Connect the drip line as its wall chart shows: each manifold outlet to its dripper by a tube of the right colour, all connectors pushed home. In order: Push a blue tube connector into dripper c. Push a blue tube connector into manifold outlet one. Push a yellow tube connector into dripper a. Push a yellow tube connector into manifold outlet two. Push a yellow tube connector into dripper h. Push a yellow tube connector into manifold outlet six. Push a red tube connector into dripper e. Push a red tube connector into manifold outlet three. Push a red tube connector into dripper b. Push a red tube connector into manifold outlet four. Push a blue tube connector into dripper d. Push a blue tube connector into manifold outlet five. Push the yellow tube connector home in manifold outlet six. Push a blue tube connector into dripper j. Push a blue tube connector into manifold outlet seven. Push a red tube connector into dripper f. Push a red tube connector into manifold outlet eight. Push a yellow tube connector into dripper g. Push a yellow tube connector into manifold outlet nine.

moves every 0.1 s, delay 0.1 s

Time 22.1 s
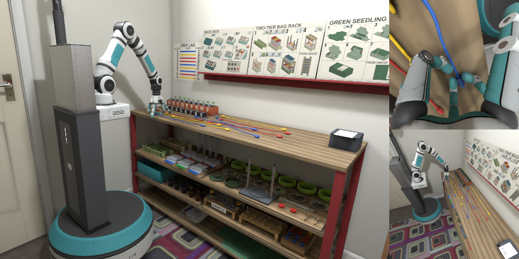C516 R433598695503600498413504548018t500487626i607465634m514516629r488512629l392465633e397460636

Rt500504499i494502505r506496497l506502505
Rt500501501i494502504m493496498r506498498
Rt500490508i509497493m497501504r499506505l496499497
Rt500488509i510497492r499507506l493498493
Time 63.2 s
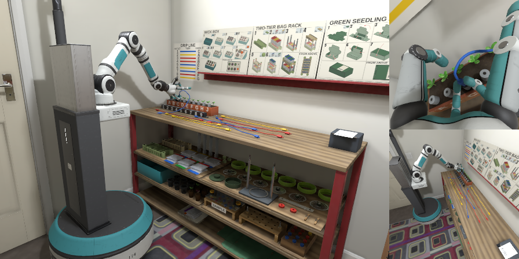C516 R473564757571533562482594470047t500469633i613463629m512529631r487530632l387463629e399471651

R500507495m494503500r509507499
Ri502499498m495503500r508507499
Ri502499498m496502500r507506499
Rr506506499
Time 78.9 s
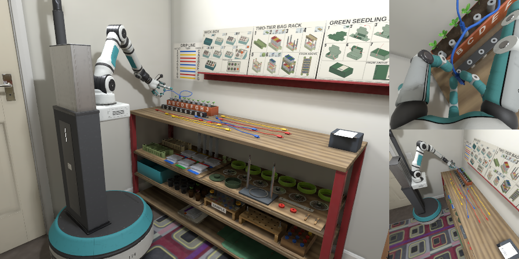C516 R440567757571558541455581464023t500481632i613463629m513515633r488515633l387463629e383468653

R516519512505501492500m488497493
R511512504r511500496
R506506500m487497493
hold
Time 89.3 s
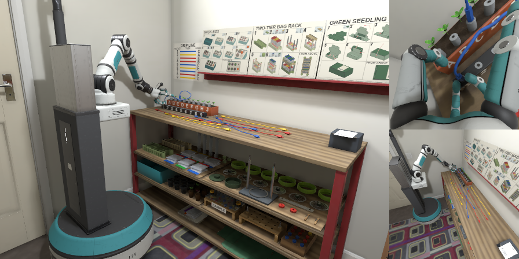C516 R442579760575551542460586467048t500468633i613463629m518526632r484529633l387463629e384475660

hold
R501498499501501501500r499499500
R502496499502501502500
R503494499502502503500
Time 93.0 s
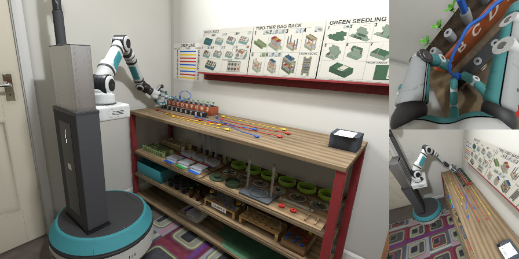C516 R442581761573555541452584474042t500476633i612463630m515528637r483526637l388463629e384476660

R501497497m504521498r496520499
R501499497t500498500m504512499r499512499
R500500497m503506500r503506499
R500499497m501498500r504502499
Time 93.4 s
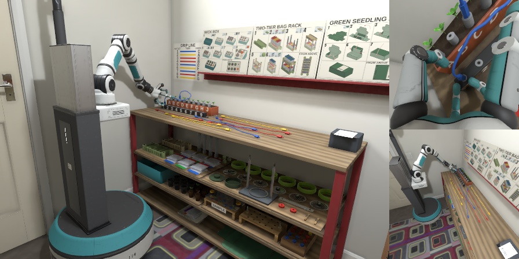C516 R442579761573555541452584474065t500471633i612463630m518544634r479540635l388463629e384474659

R499498496m500494500r505498499
R496497495t500500501m497486499r504494499
R492496493m498484498r502489499
R488494490m499486498r500487499
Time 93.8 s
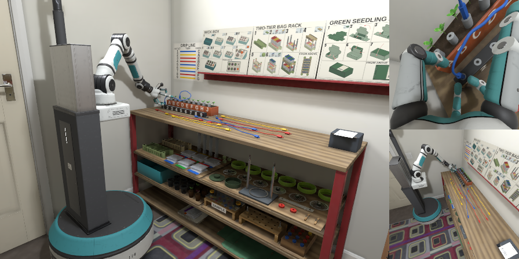C516 R440578759573554541453584473053t500471634i612463630m517532634r484535634l388463629e383473658

R484492485r499489499
R480490480
R475488473r500496499
R472486468
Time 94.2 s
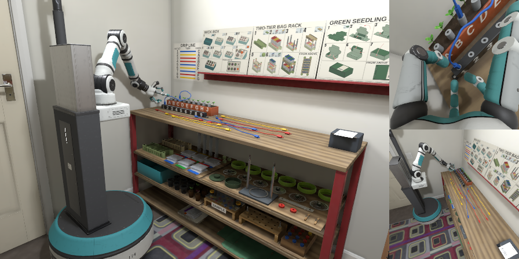C516 R433574753573554542453584473043t500471634i612463630m517524633r483525633l388463629e380469654

R471484465500501501500t500500499
R474483463499502503500
R482482462499504507500
R495481460500507512500
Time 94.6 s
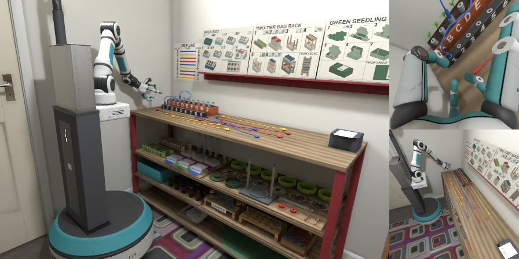C516 R419566736571558540448582474042t500471633i612463630m517524633r483523632l388463629e374457637

R512482457501512518500
R526485455501515521500t500501500
R536489455501518521500m499499500r501499500
R542494455501520520500
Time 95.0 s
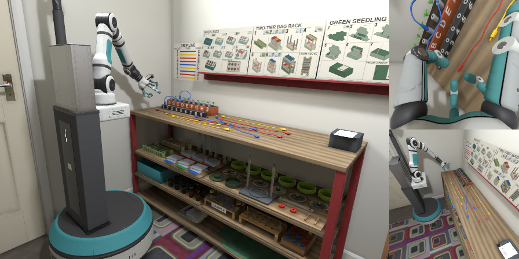C516 R428560717560575528424564490041t500472633i612463630m517524632r483523632l388463629e377450618

R544498456500522518500
R544500457499523516500
R542503460499522516500
R540507463498522517500
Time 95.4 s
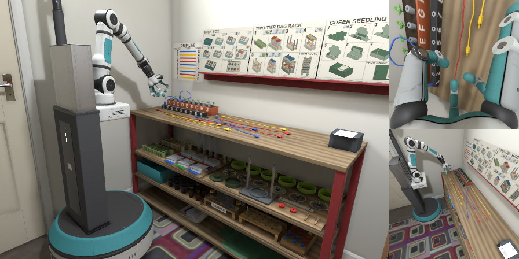C516 R446560698544589511411542518040t500472633i612463630m516523632r484522632l388463629e381449612

R537510467497521518500
R532514471497519519500
R526516477498516520500
R520517483498513519500
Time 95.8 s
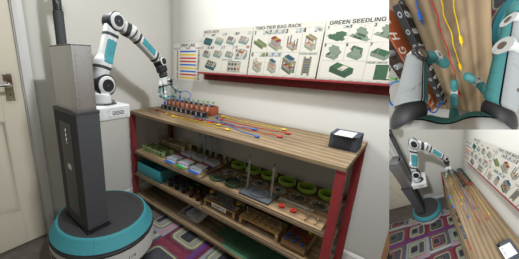C516 R458565686522597500411520541040t500472633i612463630m516523632r484522632l388463629e388450616

R513515489499509514500
R507511494500505509500
R502505497500502504500
hold
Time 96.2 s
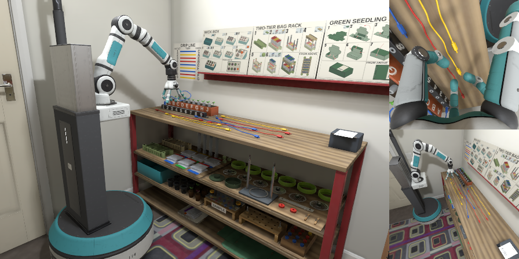C516 R462571682503600498414503551040t500472633i612463630m516523632r484522632l388463629e399455621

hold
hold
R503506496
R507514493
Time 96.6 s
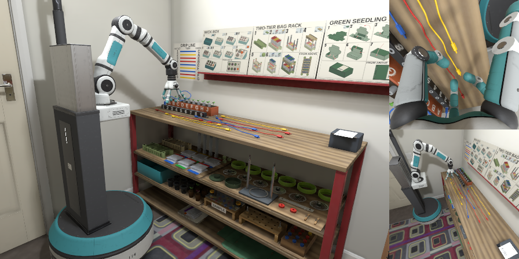C516 R462571682503600498414504551040t500472633i612463630m516523632r484522632l388463629e399455621

R511525489500499500500
R515533486500498500500
R516536485500498500500
R514536486500498500500
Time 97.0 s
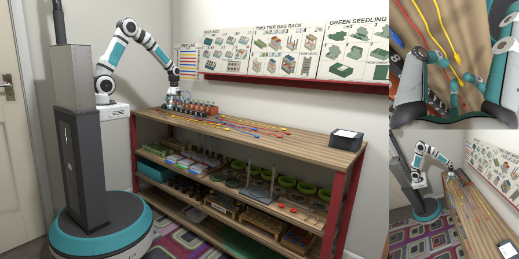C516 R467582677503600497413504549040t500472633i612463630m516523632r484522632l388463629e404457624

R509532490
R506526493
R503520496
R501514498
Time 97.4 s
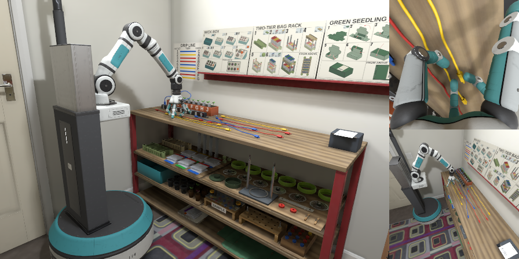C516 R471595674503600497412503548040t500472633i612463630m516523632r484522632l388463629e412462627

R500508499
R499505499500499500500
hold
hold
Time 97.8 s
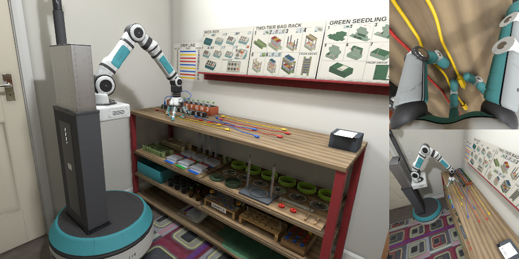C516 R471598674503600497412504547039t500472633i612463630m516522632r484522632l388463629e413464628

Rt500502500i501500499m499499501r501500501
Rt500505500m497497501r503497501
Rt500505500
Rt500505500m497496501r503497501
Rt500504500m500501500r503496500
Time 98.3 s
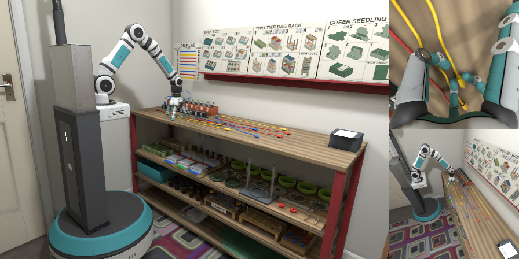C516 R470598674503600498412503547031t500477633i611464631m514519633r485519633l388463629e413464628

Rt500504500r503496500
Rt500503498i501500499m497497498r503498498l501500501
Rt500505495i498500501m494493496r504496496l503501503
Rt500508493i495501504m492490494r506493494l506502505
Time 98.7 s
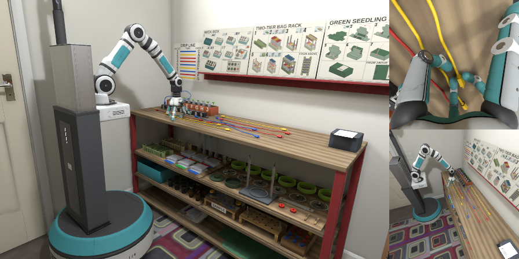C516 R470598674503600498412503547025t500482631i609465632m514517632r487516631l388464630e414464628

Rt500507495i494502505l506502505
Rt500504498i495502504m493494496r506496497l506502505
Rt500501500i495502504m494496497l506502505
Rt500500502m494497498r505500500l506502505
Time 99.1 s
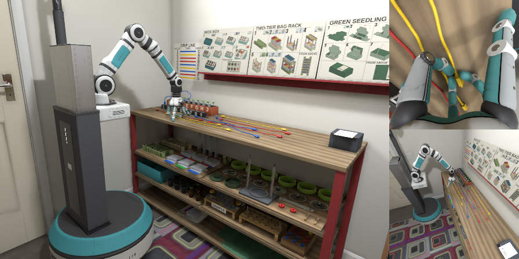C516 R471598674503600497412504547016t500487627i604466637m514513631r487511629l393465634e413464629

R500502499501500500500t500493506i508498493m498502502r501504504l495499496
R500502499t500491507i510497491m497503502r501505504l494498495
Rt500491506r502505503l493498494
R500501499i506498495m496503501r502505502
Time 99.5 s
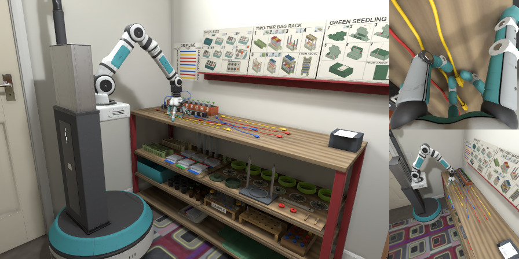C516 R471598674503600498412504547023t500480634i610465632m514514633r486513632l388463630e413464628

R499499499i504498496m495503501r503505502l499500499
R499495499i502499498m495503500r504505501
R500487499t500499500m495502499r505505500
R500479499t500501499m495500498r505503499
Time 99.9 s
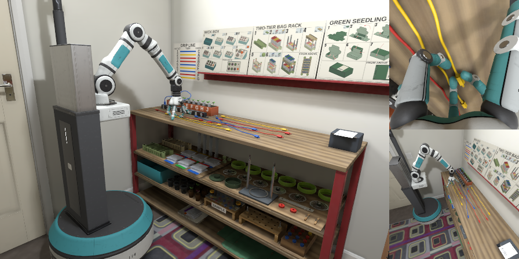C516 R470595674503600498412504547029t500477635i613463629m513518635r486518635l387463629e412463627

R501475499t500502499m494499498r506501499
R500476499t500503498m494498497r506499498
R500481499t500503498m493498497r506499497
R500487499t500503498m493497496r507498496
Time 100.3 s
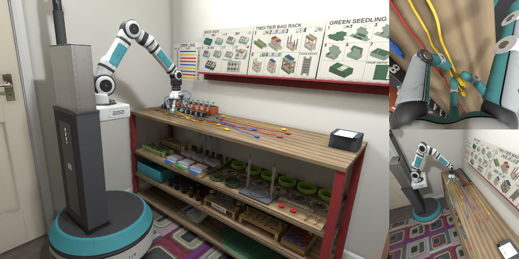C516 R470585674503600498412504547028t500479634i613463629m513518635r487519635l387463629e407459624

Rt500503498r507497496
R501499498t500501500m493497496r507497496
Rm493498496r507496496
Rm493498496
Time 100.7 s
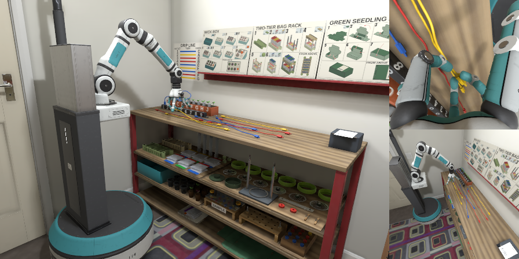C516 R470583674503600498412504547024t500481633i613463629m512516633r487518634l387463629e407458623

Rr508496495
R498497500499499498500
R495490502499496495500r508496495
R490480505498492490500m492499497r508496495
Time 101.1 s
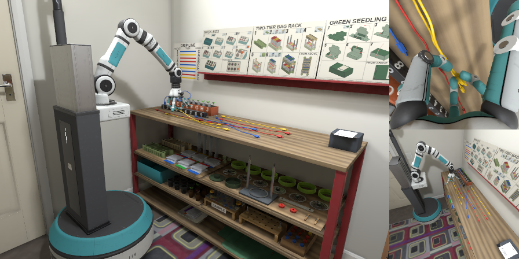C516 R469581675506600497411507545023t500481633i613463629m512515633r487517634l387463629e404457623

R484469508498488485500
R478461511499485481500r509496494
R475456513500484479500
R474454514502483479500r510495494
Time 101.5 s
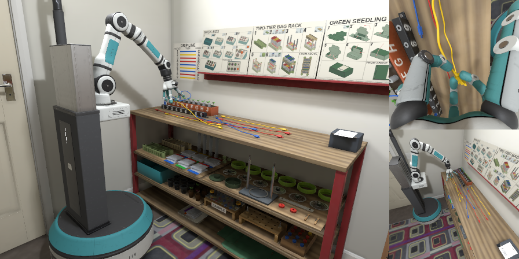C516 R461565680534594498409533525023t500481633i613463629m512514633r487516633l387463629e387450614

R474454514505483480500m491500497r510495494
R476453515507483480500
R478453517508483480500r510496494
R485455520509484481500m490501496r511496493
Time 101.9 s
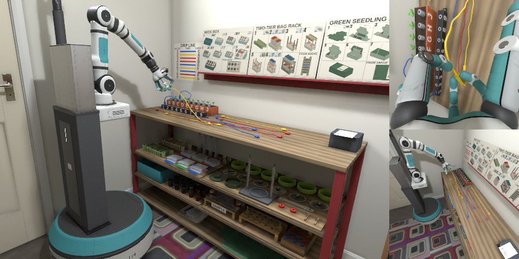C516 R451543688559579518420559507022t500481633i613463629m513515633r487515633l387463629e372447596

R496457523509486481500
R513467524507489482500
R530480523504492485500m489500495r510498495
R545495520501495488500m489498495r510500496
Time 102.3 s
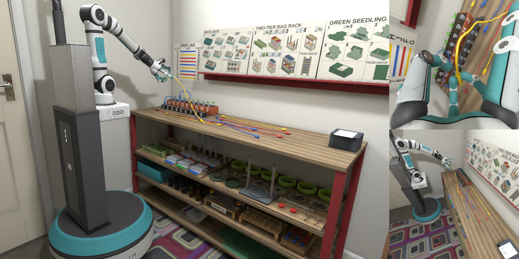C516 R456528700573559536437578500021t500481633i613463629m512519634r489511630l387463629e371447593

R554508516499497490500m490496494r509502497
R557518512498498492500m490495494r509503498
R558523509497498494500m490494493r509504498
R557525508497498495500m490493493r509505499
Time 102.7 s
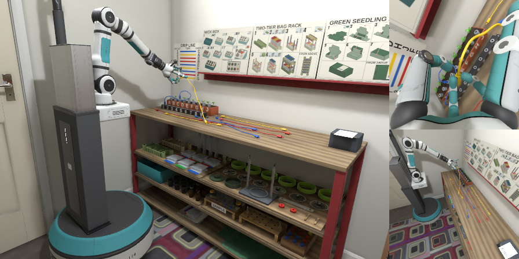C516 R480534706577552537446584495021t500481633i613463629m511519634r490511630l387463629e382448610

R557527507497498496500m490492493r509506500
R556529506497497496500m490492492r508507500
R556531506497496497500m490491492r508508500
R554532507497495498500m490490491r508509500
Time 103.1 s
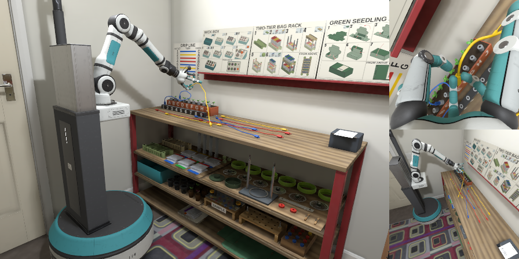C516 R504545709578550538451586488022t500481633i613463629m512519634r489511630l387463629e399455623

R552533508497495498500r509509501
R544531507497495498500m490489490r509510501
R534528506498496498500m490488490r509510501
R522521504499497498500r509510501
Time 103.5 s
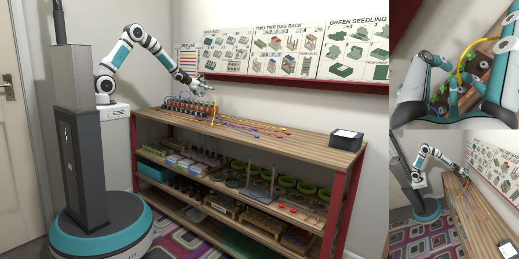C516 R522557713576550542454586480023t500481633i613463629m513518634r489514632l387463629e414466632

R513515502m488488489
R506508500
hold
Rr509503498
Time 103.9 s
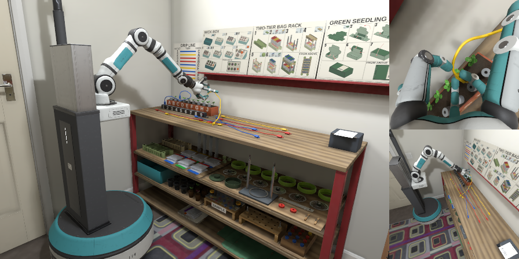C516 R526561715576550542455587479020t500482633i613463629m508510629r492521634l387463629e417469634

Rm502504503r498496499
Rm508507508r495495500
Rm508508508r494495500
R500502497m505505504r495496500
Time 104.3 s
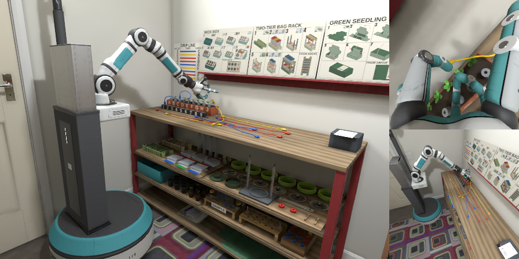C516 R526561715576550542455587479020t500482633i613463629m508513631r492518633l387463629e417469634

Rr497497500
hold
hold
Rm501500500
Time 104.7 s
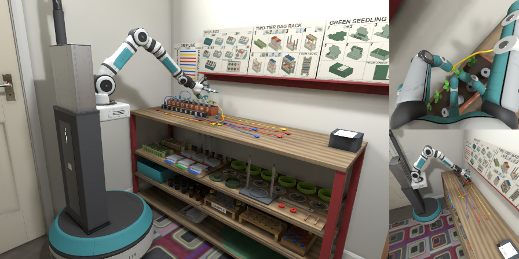C516 R526561715576550542455587479021t500482633i613463629m510515632r489515633l387463629e417469634

hold
hold
hold
hold
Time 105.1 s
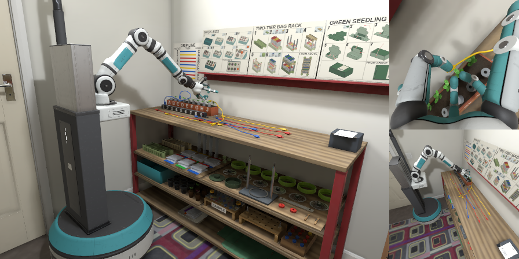C516 R526561715576550542455587479022t500481633i613463629m511515632r489515633l387463629e417469634

hold
hold
hold
hold
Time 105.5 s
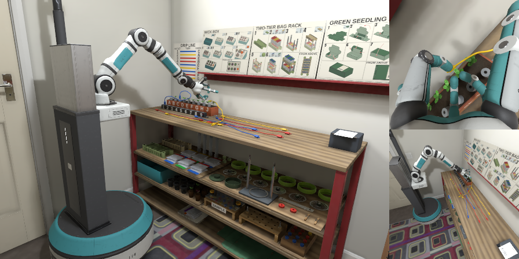C516 R526561715576550542455587479022t500481633i613463629m511515632r489515633l387463629e417469634

hold
hold
hold
hold
